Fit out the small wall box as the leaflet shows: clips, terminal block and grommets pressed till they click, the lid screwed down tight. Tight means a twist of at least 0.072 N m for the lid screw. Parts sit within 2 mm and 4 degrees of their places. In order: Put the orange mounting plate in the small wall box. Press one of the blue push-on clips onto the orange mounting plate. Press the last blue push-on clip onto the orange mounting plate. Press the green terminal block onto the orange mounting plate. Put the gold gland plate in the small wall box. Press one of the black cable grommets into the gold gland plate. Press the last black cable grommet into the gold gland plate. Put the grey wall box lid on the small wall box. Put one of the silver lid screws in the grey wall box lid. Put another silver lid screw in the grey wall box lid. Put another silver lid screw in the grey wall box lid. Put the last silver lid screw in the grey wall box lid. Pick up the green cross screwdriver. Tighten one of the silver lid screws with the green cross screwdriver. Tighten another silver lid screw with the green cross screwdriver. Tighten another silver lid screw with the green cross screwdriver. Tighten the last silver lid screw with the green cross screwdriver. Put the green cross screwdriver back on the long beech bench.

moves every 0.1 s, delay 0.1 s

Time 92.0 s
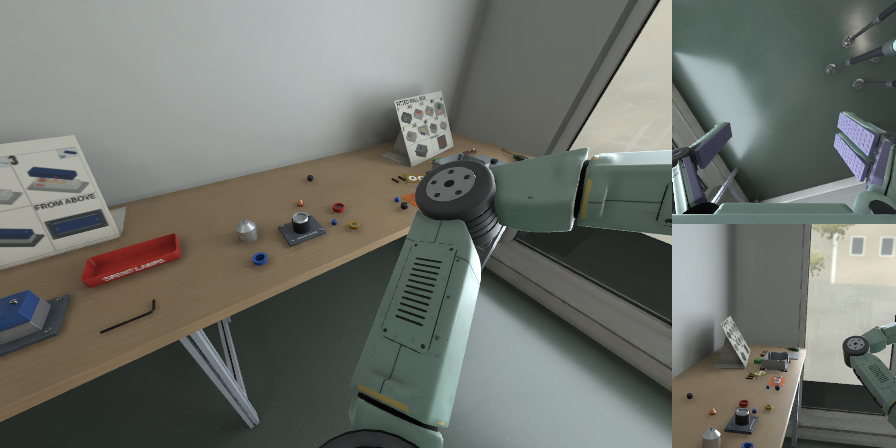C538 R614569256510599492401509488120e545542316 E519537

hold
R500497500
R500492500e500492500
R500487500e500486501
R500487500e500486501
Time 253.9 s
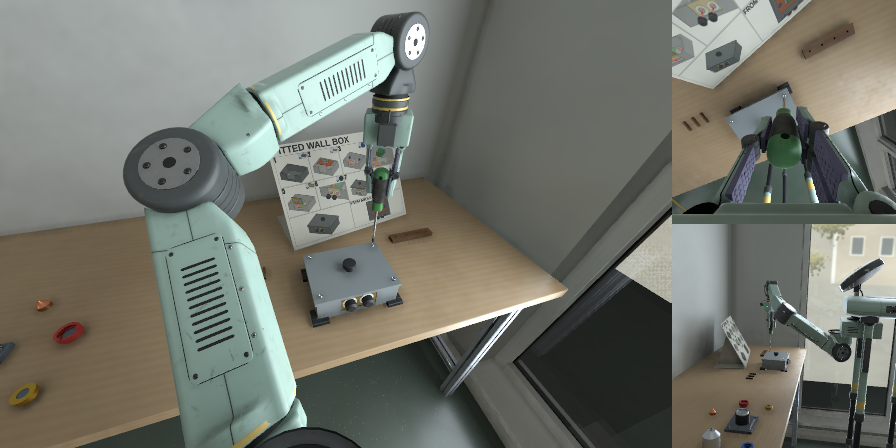C538 R527558362500600500598500482031e461530309 E484537

R501510502
R500509500500501500500
R500505500500508500500
R500502500500518500500
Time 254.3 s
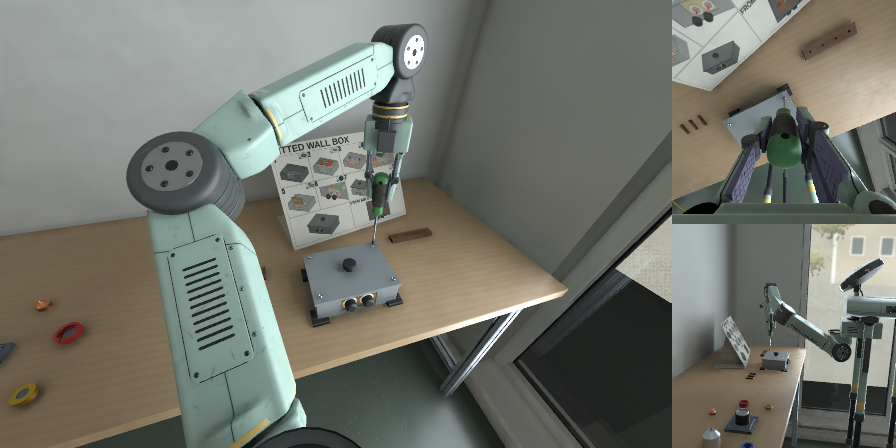C538 R527562363500600500598500481031e461531310 E484537

R500502501499535500500
R500502500500550500500
R500502500500556500500
R500502500500558500500
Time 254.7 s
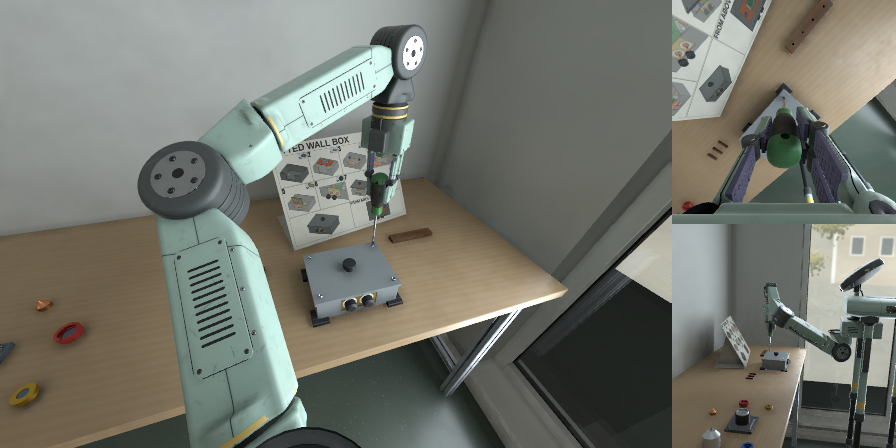C537 R527562363500600500579500438031e461535312 E484537

R500503500500559501500
R500503500500558501500e500505503
R500502500500558500500e499503501
R499502500500557500500e498499498
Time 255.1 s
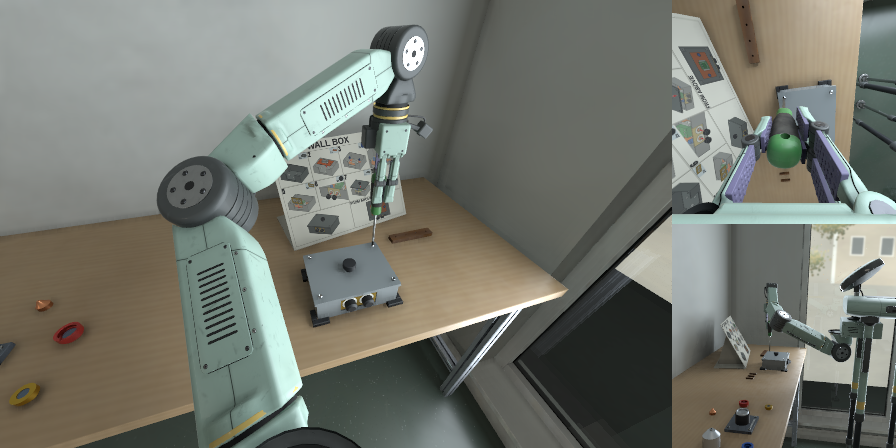C537 R527562363500600500504500400031e461540315 E484537

R500502500500558500500
R500503501500558501500e499499499
R500502501501559501500
R499502500501559500500e498500499
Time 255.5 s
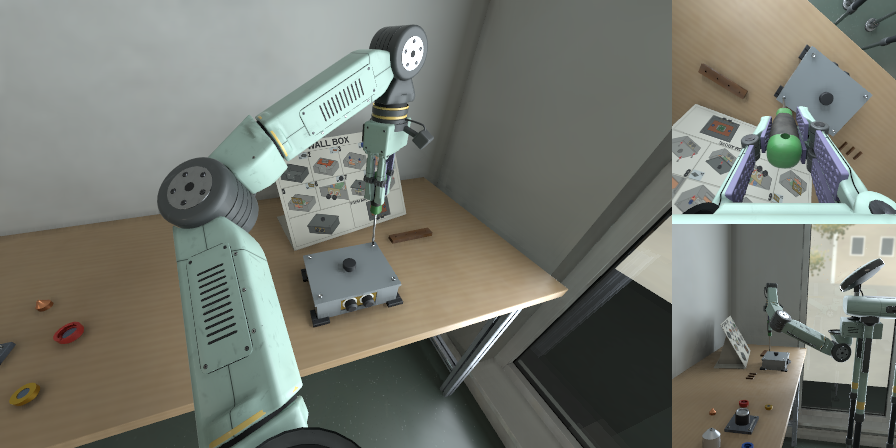C537 R527562363500600500427500431031e461540315 E484537

R500502500500558500500e498500498
R500502501500554500500
R500497501500534500500
R500493501500508500500
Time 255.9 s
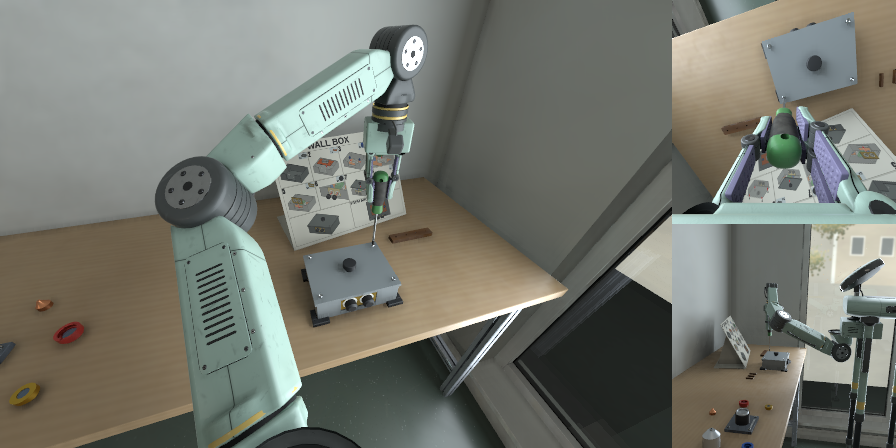C537 R527562363500600500400500509031e461541316 E484537

R500493500500478500500
R501496499500453500500
R501499500500442500500e499481489
R501499500500441500500
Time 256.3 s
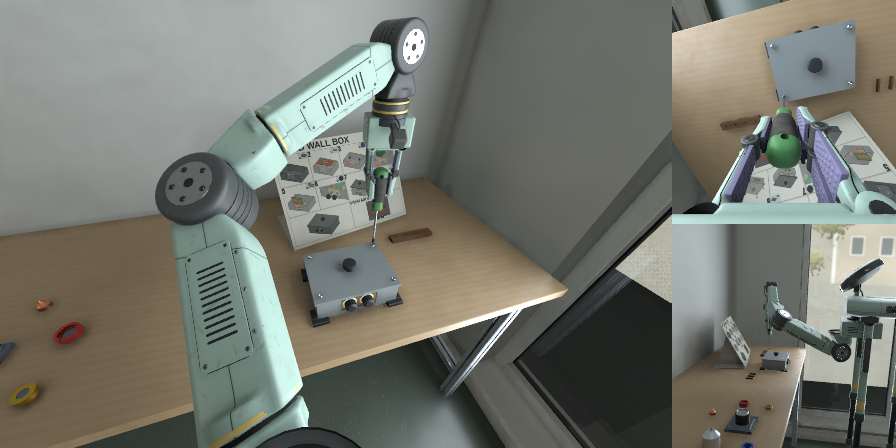C537 R527560363500600500401500483031e462538314 E484537

R501498500500440500500
R501499500501441500500
R501499501501439500500e501493495
R500499500500439499500e500501501
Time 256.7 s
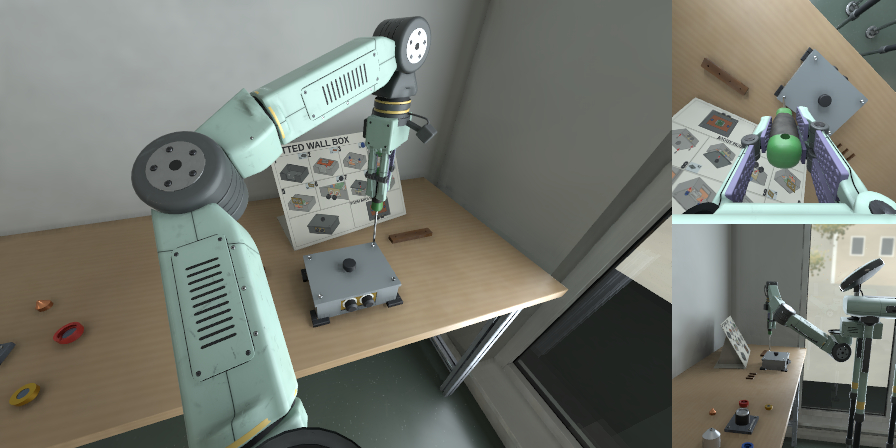C538 R528559363499600500450500413031e462530309 E484537

R500499500500439499500e501501501
R500499500500440500500e501501502
R501498500500440500500e502499500
R501499500500440500500e502498500
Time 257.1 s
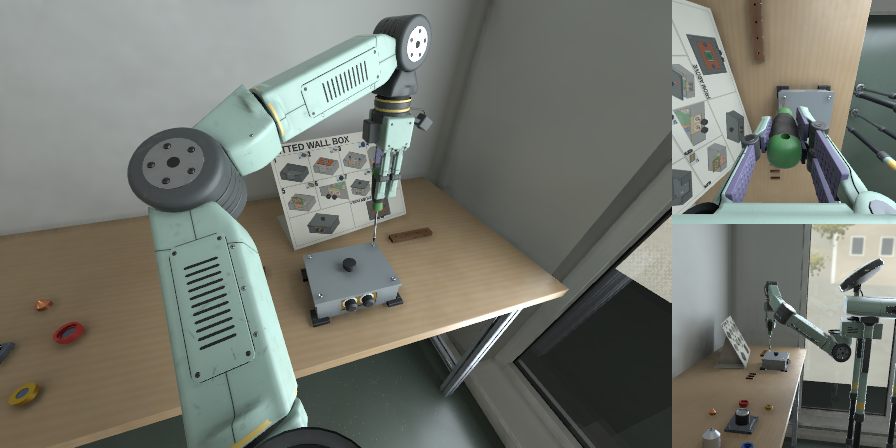C538 R528559363500600500537500407031e462530310 E484537

R500499500500441500500e501501501
R500499500500440500500e500502502
R500499500500440500500e501499500
R501499500500441500500e501501501
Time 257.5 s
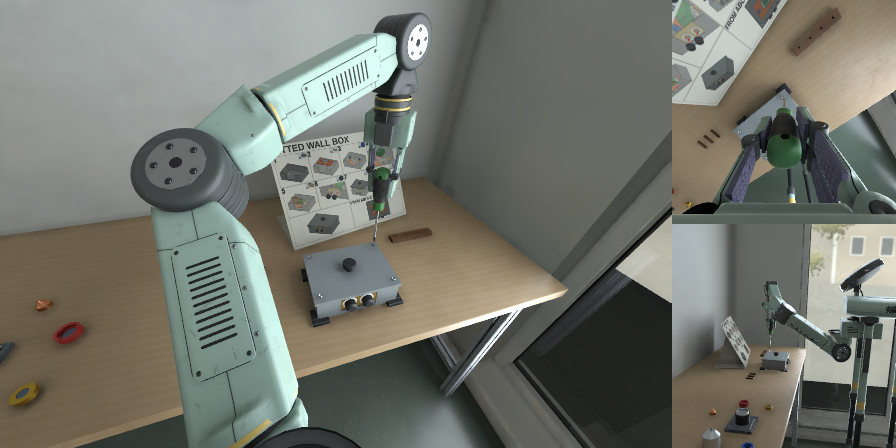C538 R528558363500600500596500471031e462530310 E484537

R501499500500440500500e501498499
R500499500500440500500e500499499
R500499500500441500500e499498498
R500500500500440500500e499501500
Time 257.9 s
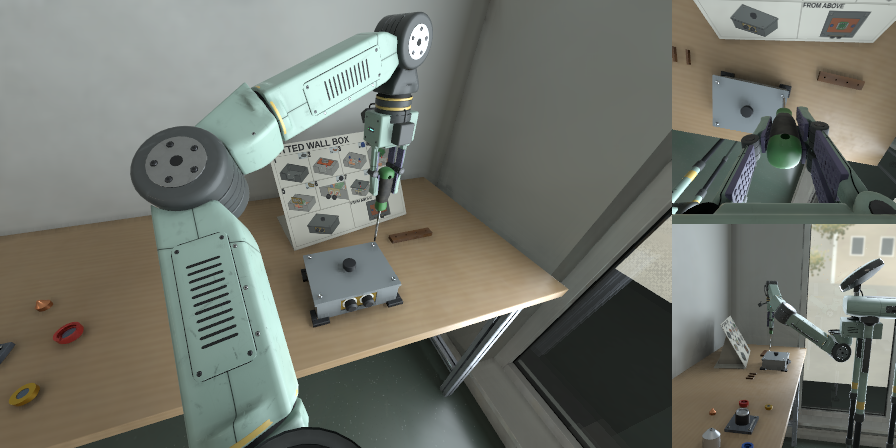C538 R528558363500600500583500556031e463529310 E484537

R500500500500447500500
R500500500500457500500e499503501
R500499499500473500500
hold
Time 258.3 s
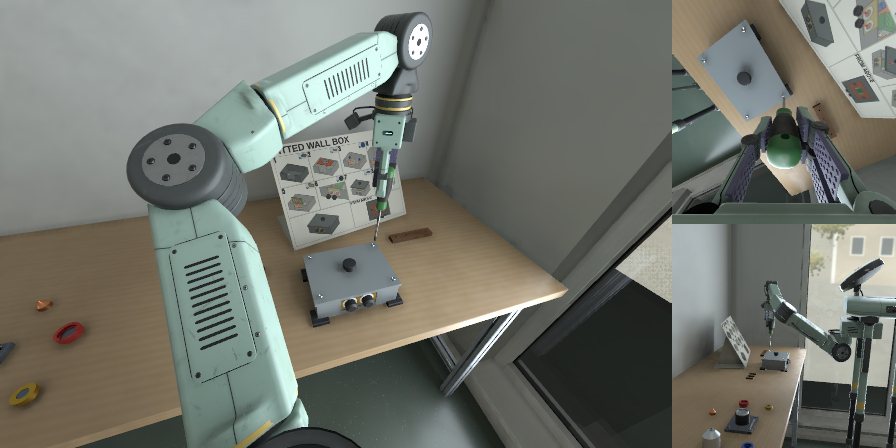C537 R528558363500600500519500598031e463529310 E484537

R500500500
hold
hold
R498504500
R496507499
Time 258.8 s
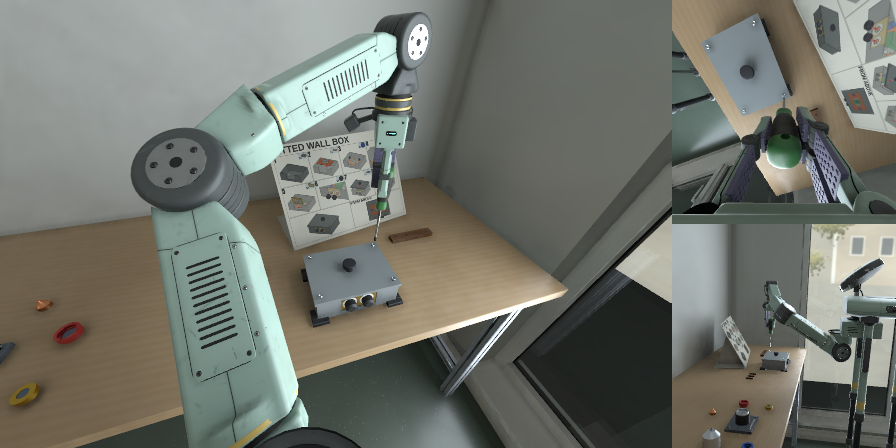C538 R528558363500600500511500599031e462530310 E484537

R497509500
R499508500500502500500e496508503
R499506500500517500500
R499502500500535500500
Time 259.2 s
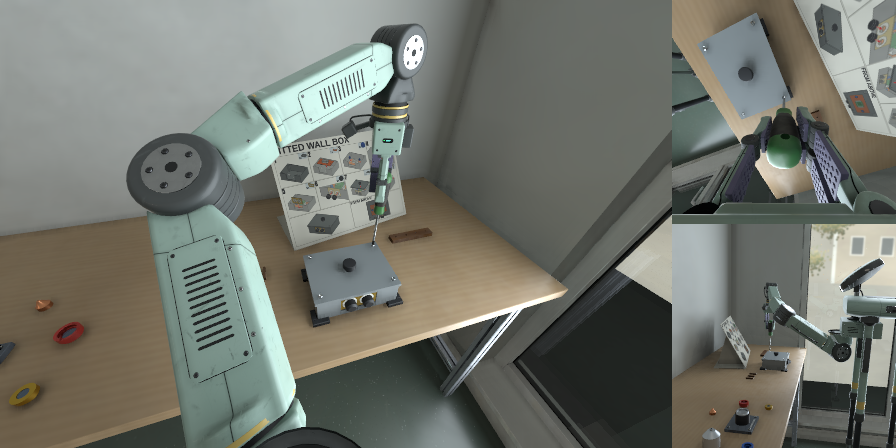C538 R527562363500600500512500599031e460532310 E484537

R499502501499549500500
R500502501499557500500
R500502500500560500500
R500502500500560500500e501508505
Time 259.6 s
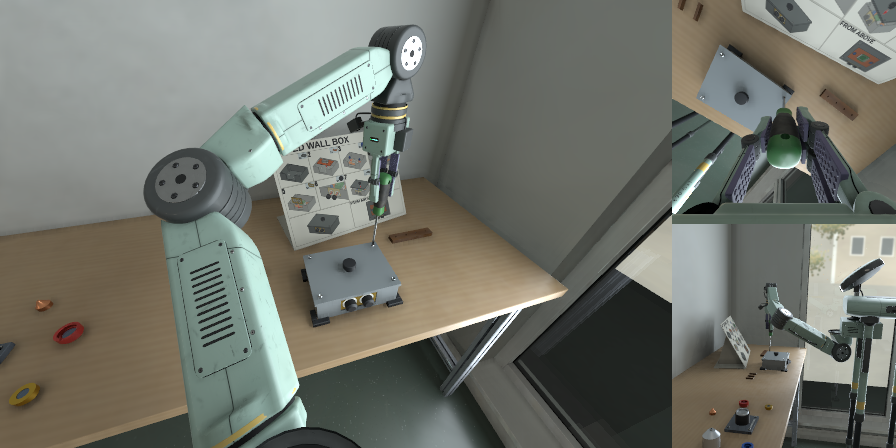C538 R527562363500600500571500571031e461537314 E484537

R500502500500560500500
R500502500500560500500e500500500
R500502500500560500500
R500502501499561500500e500500500
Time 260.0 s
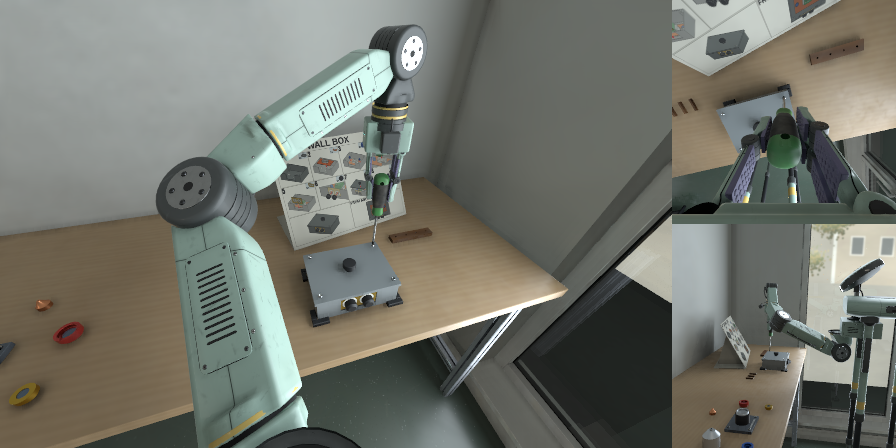C538 R527562363500600500599500490031e461540315 E484537

R500502501499561501500e500500500
R500502500500561501500e499499499
R500502500500561500500e499501500
R500503500500561500500e500503501
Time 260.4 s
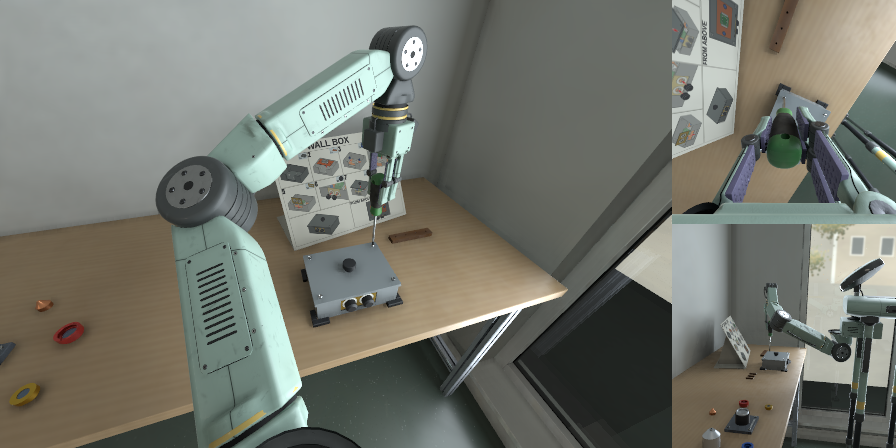C537 R527562363500600500554500416031e461540315 E484537

R500502500500561501500e500501500
R500502500500559501500e500501500
R499502501500561500500e499499499
R499502501500561500500e499500500
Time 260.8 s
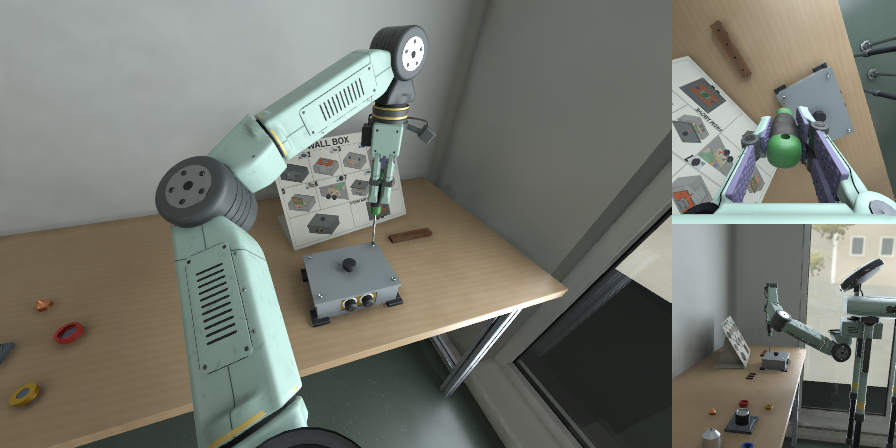C537 R527562363500600500468500405031e461540315 E484537

R500502501500561500500e499499499
R500502500501561501500
R500502500501560500500e499500499
R500502501500557500500
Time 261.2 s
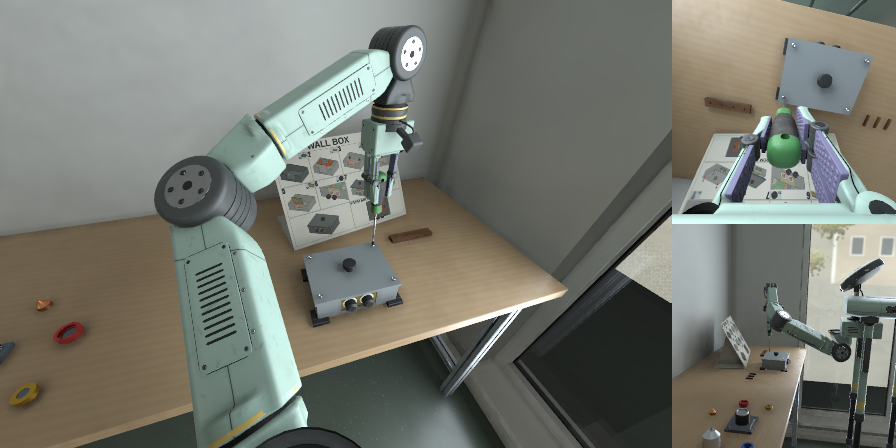C537 R527562363500600500406500466031e461540315 E484537

R500498501500535500500
R501493501500510500500
R500493500500478500500
R500496499501453500500e498482490
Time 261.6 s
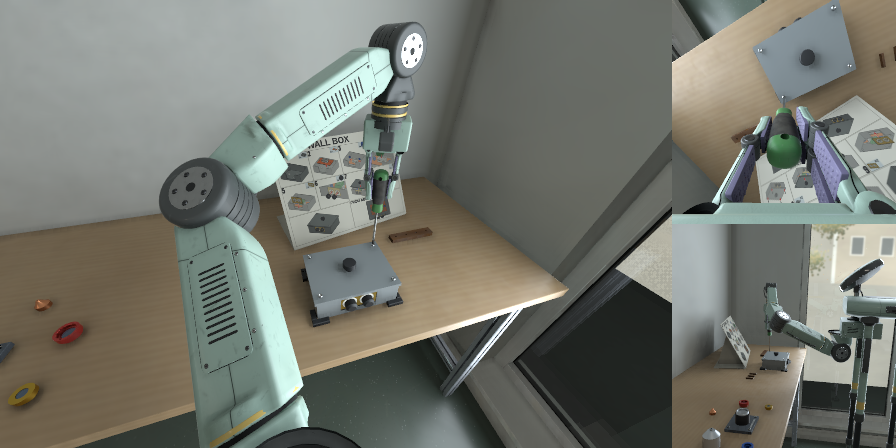C538 R527560363500600500402500517031e462540316 E484537

R500498500501442500500e498482489
R501498500500440500500e500488493
R501499500500440500500
R500499500500439500500
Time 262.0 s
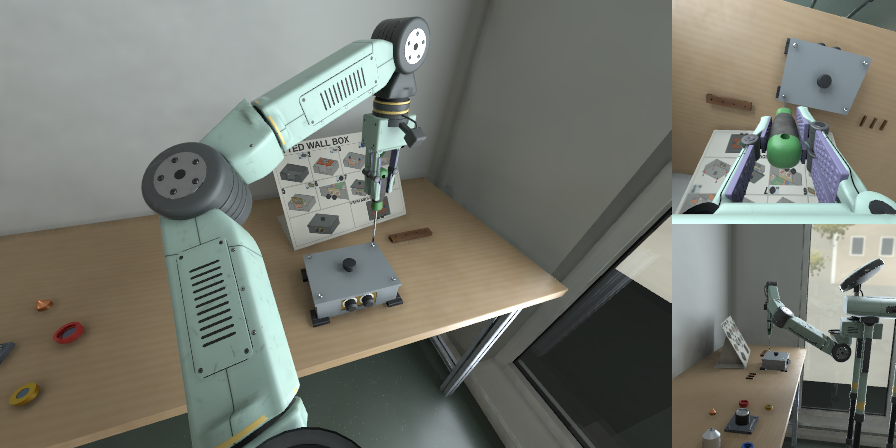C537 R527559363500600500417500444031e461534312 E484537

R500499500500439499500e500491494
R500499500500441499500e500495497
R501499500500440500500e501499499
R501498500500440500500e502497499
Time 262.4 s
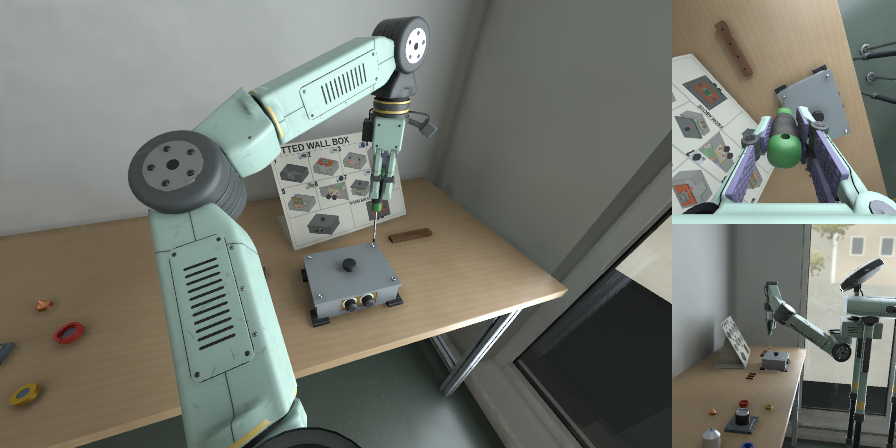C538 R527559363500600500493500400031e462530309 E484537

R501499500500440500500e501500501
R500499500500441500500e500500500
R500500499500441500500e500500500
R501499499500441500500e501501501
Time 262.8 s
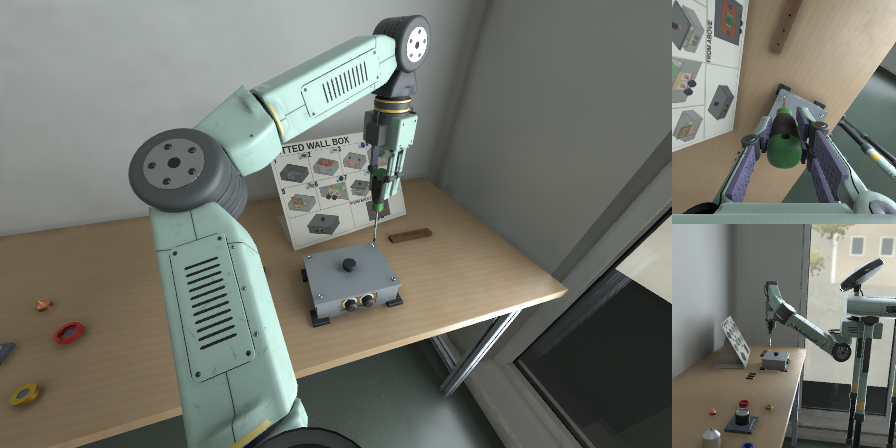C538 R528559363500600500574500433031e462530309 E484537

R501499500500440500500e501499500
R501499500500440500500e501501501
R500499500500439500500e500499499
R501499500500439500500e501500500
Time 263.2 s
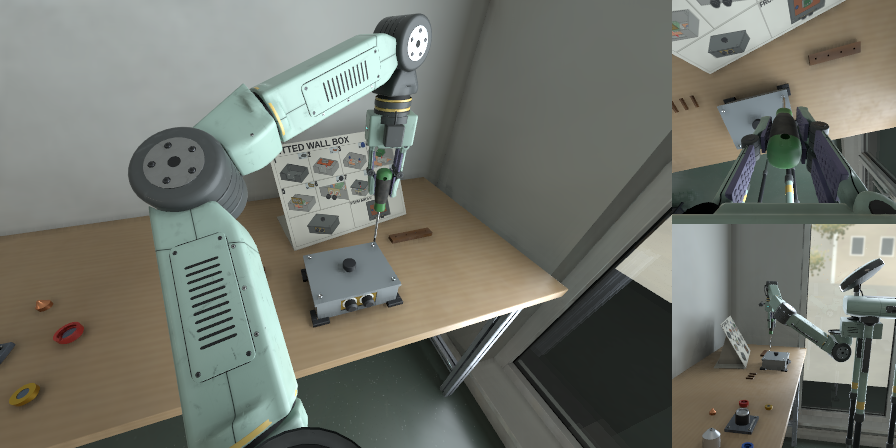C538 R528559363500600500599500514031e462530310 E484537

R501499500500440500500e501498499
R500500500500442500500e500501501
R499500500500447500500e499501501
R500500500500457500500
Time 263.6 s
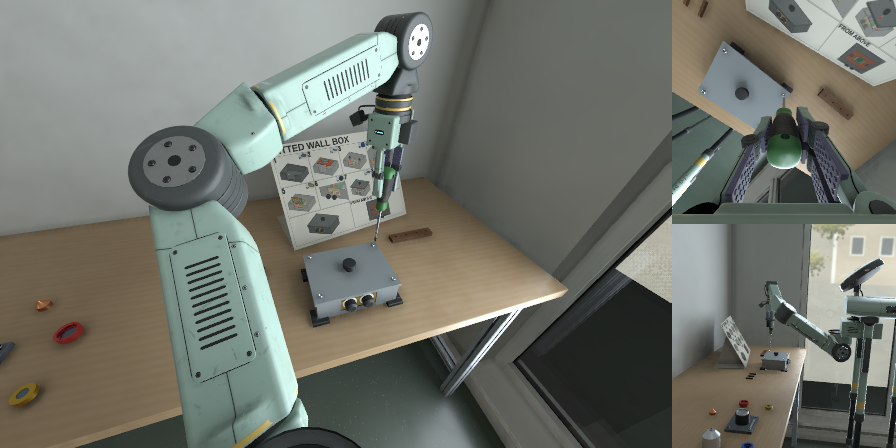C538 R528558363500600500551500586031e462530309 E484537

R501499500500474500500
R500499500500491500500
hold
hold
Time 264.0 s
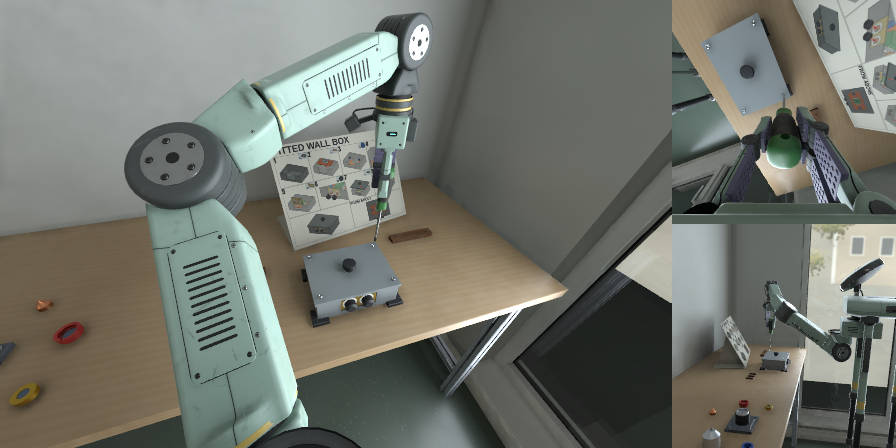C537 R528558363500600500511500599031e462528309 E484537

hold
R498504499
R496508499
R497509500
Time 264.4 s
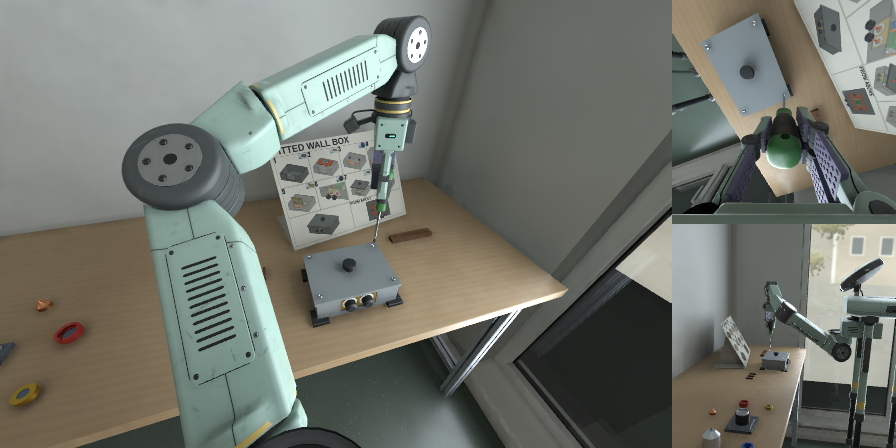C538 R527560362500600500511500599031e462528308 E484537

R499508501500503500500
R500505500500517500500
R499502500500533500500
R499502501499548500500e499518511
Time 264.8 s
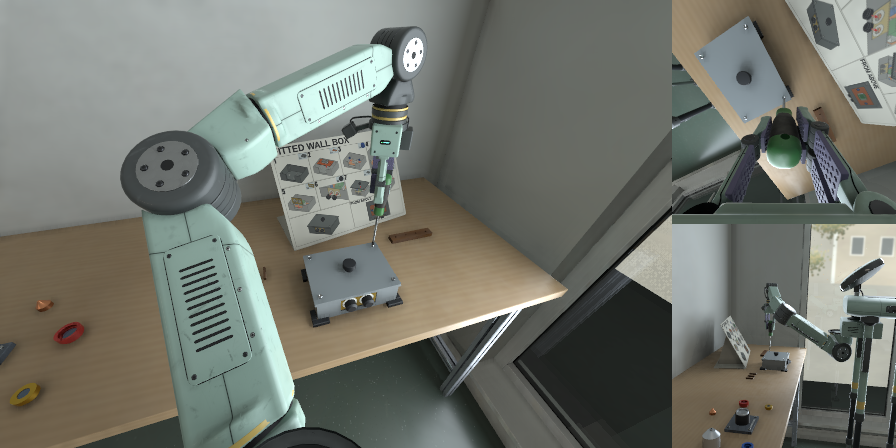C537 R527562362500600500528500596031e460530309 E484537

R500502501499557500500
R500502500500559500500
R500502500500561500500
R500502500499560500500e501510506
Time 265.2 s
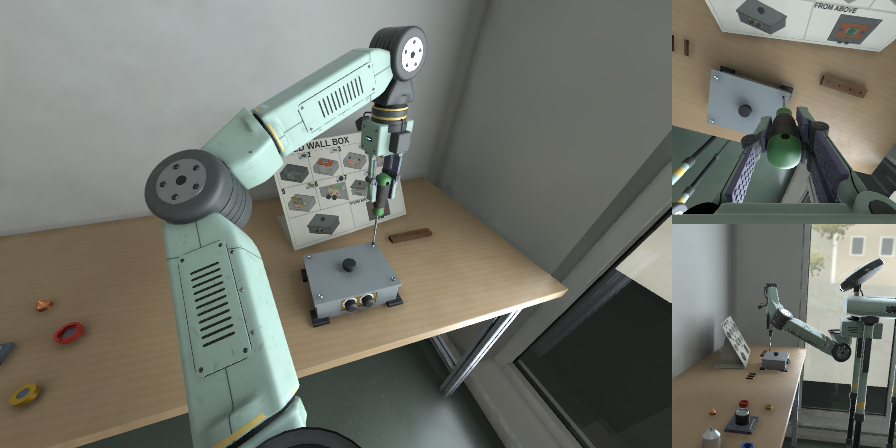C537 R527562363500600500590500544031e460537313 E484537

R500502500499560500500e501506503
R500502500500562500500e500501500
R500502500500561500500e500502501
R500502500499560500500e500502501
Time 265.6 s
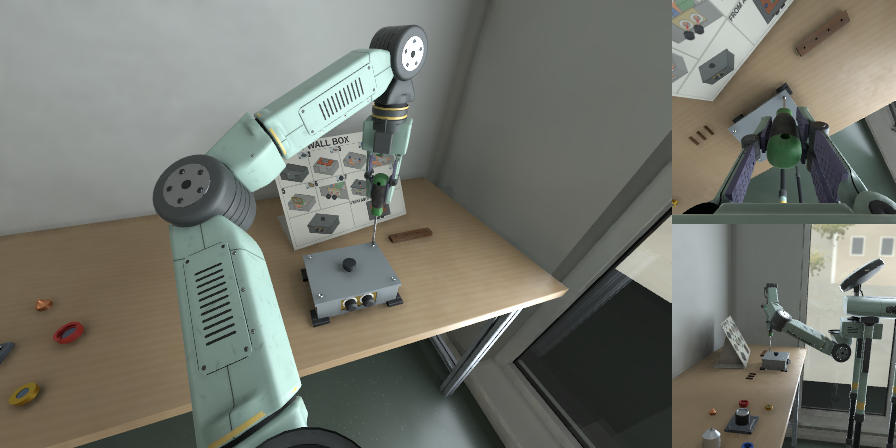C537 R527562363500600500591500458031e461539315 E484537

R500502500500561501500e500501501
R500502500500561501500e500500500
R500502500500560500500e500500500
R500502501499561500500
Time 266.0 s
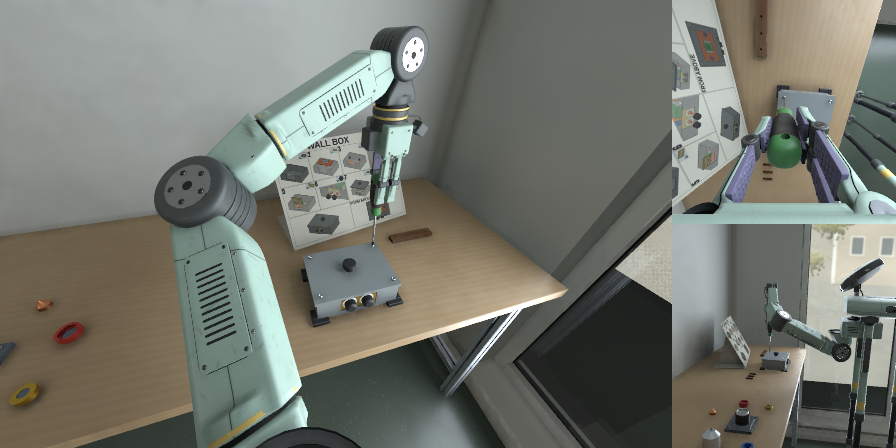C537 R527562363500600501524501403031e461540315 E484537

R500502500500560500500e499500500
R500502500500560500500e498499499
R500502500500560500500e498498498
R500502501500559500500e499502500
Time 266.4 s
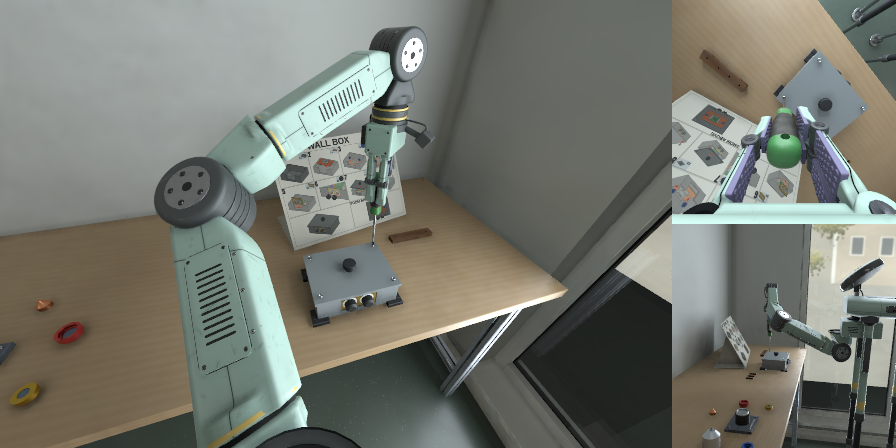C537 R527562362500600501439501421031e461540315 E484537

R500502500500561500500e499500499
R500502500500561500500e499502500
R500502500500556500500e498498498
R500497501500535500500
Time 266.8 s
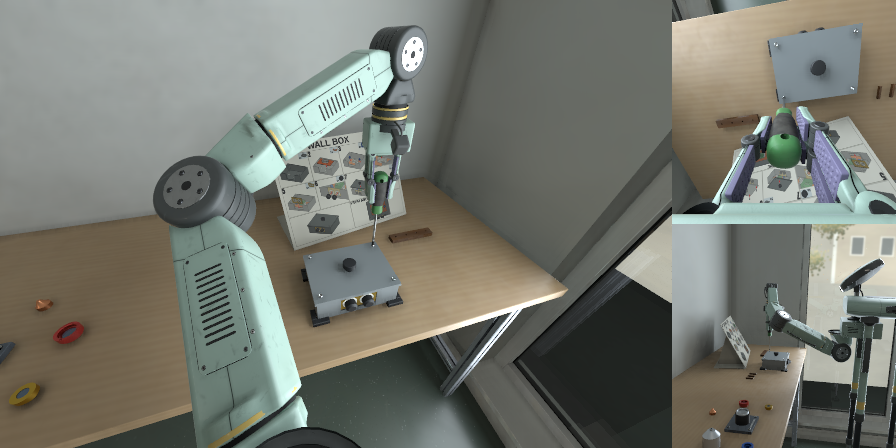C537 R527562362500600500400500497031e461540315 E484537

R500493501500509500500
R500493500500478500500
R500496500500453500500
R500498500500441500500
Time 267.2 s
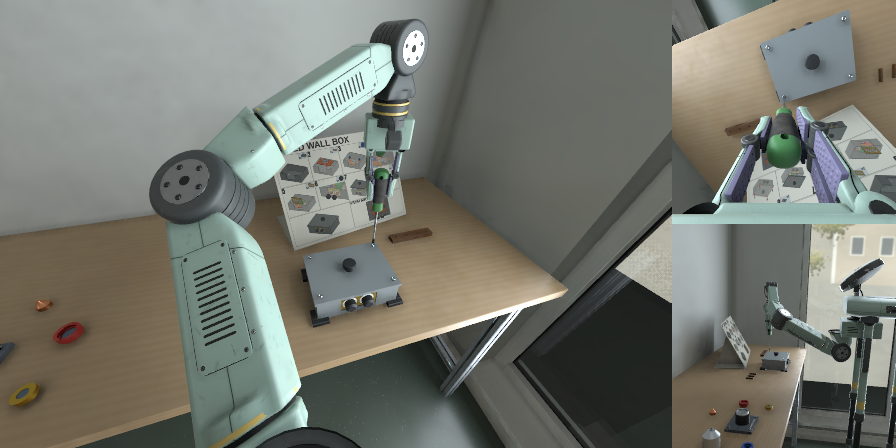C538 R527560362500600500400500493031e461537314 E484537

R501499500500441500500
R501499500500441500500
R501499500500440500500e501495497
R500499500501440500500
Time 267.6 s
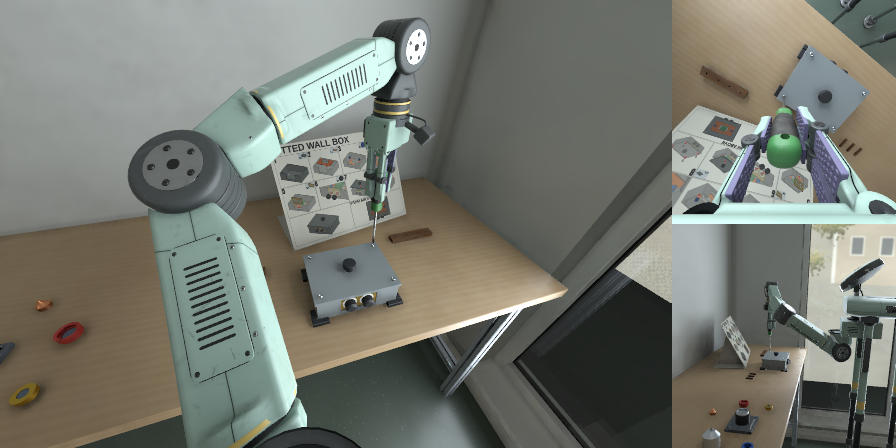C538 R527560363499600500442500419031e462530310 E484537

R500499500500440500500e500500500
R500498499500441500500e501500500
R501499500500440500500e500502501
R501499500500439500500e500501501
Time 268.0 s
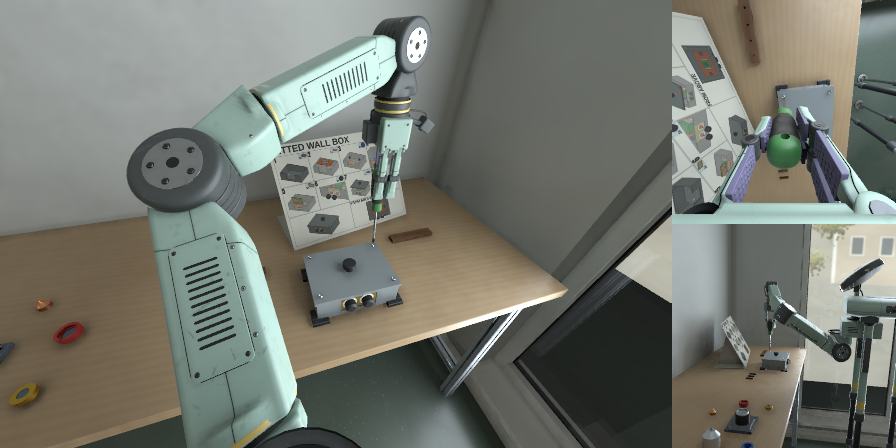C538 R527559362499600500528500404031e462530309 E484537

R501499500500441500500e500500500
R501499500500440500500e500501500
R501499500500440500500e501499499
R500499500500440500500e500501500
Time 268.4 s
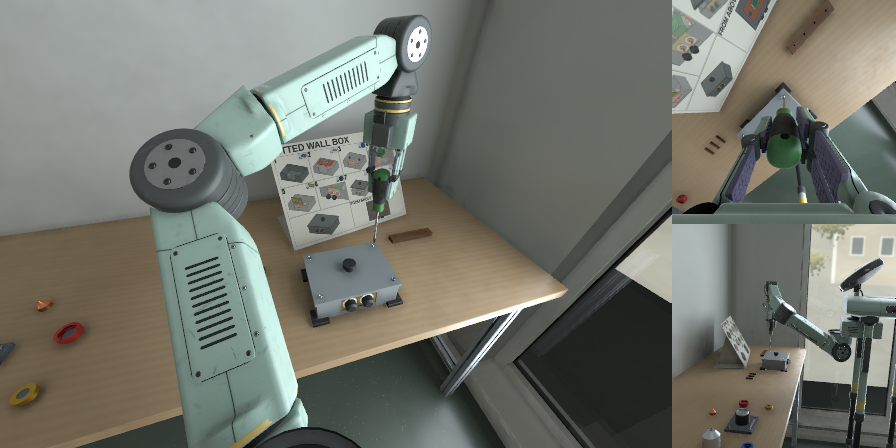C538 R528559362500600500592500461031e462530310 E484537

R500499500500440500500e500500500
R501499500500440500500e500500500
R501499500500440500500e501498499
R501500500500441500500e500501501
